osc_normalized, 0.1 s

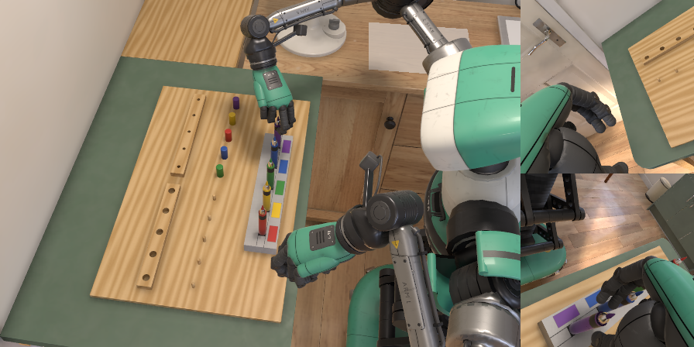R 484 -202 125, 1 0 -100, -54 84 0, 30, tips 11 25 124, 24 68 125, 6 71 125, -10 42 58, -22 40 53. L 381 248 280, 0 -1 -100, -99 -15 1, 42, tips 15 -18 124, 23 -75 125, 6 -75 125, -10 -40 66, -21 -39 59. Base. Camera 387 698 1121, 9 -59 -80, -99 -15 0

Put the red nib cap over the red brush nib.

[0.003, -0.002, 0.065, -0.012, -0.004, 0.207, 0.12, 0.000, 0.000, 0.000, 0.000, 0.000, 0.000, 0.001, -0.008, -0.001, 0.000, -0.003, 0.029, 0.008, -0.009, 0.027, 0.000, 0.000, 0.000, 0.000, 0.000, 0.000, 0.13, 0.000, 0.000, 0.000, 0.000, 0.000, 0.000, 0.000, 0.000, 0.000, 0.000, 0.000, 0.000, 0.000, 0.000, 0.000, 0.000, 0.000, 0.000]
